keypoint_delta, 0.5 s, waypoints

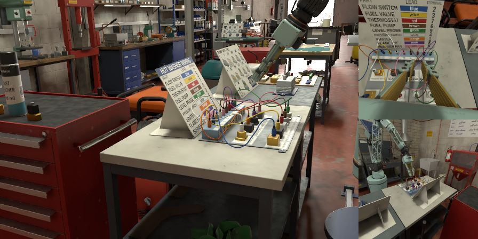R 320 246 1469, -50 82 28, 51 1 86, 26. Base. Camera 1315, -1 28 96, 100 3 0

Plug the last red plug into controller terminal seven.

R537468415487513472577513547 B500500500
